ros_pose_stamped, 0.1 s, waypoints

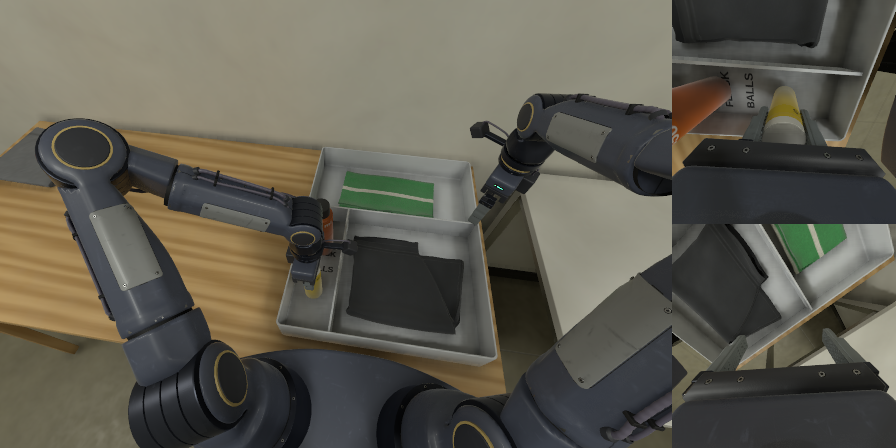R 503 -257 271, 10 0 -99, 85 -52 8, 110. L 346 111 116, 0 0 -100, -100 4 0, 45. Base. Head 8 55. Camera 45 10 778, 57 8 -82, 14 -99 0
right_pose: {position: {x: 0.5027, y: -0.2569, z: 0.2715}, orientation: {x: 0.872, y: 0.487, z: 0.044, w: 0.024}}
right_gripper: {position: 0.1095}
left_pose: {position: {x: 0.3464, y: 0.1107, z: 0.1160}, orientation: {x: 0.694, y: -0.720, z: 0.000, w: 0.001}}
left_gripper: {position: 0.0446}
base: {forward: 0.0000, left: 0.0000, turn_left: 0.000}
head: {pan: 0.139, tilt: 0.959}

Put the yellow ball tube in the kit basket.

right_pose: {position: {x: 0.5024, y: -0.2564, z: 0.2717}, orientation: {x: 0.872, y: 0.487, z: 0.044, w: 0.024}}
left_pose: {position: {x: 0.3466, y: 0.1110, z: 0.1085}, orientation: {x: 0.696, y: -0.718, z: 0.003, w: 0.001}}
left_gripper: {position: 0.0387}
base: {forward: 0.0001, left: -0.0005, turn_left: 0.000}
head: {pan: 0.137, tilt: 0.959}
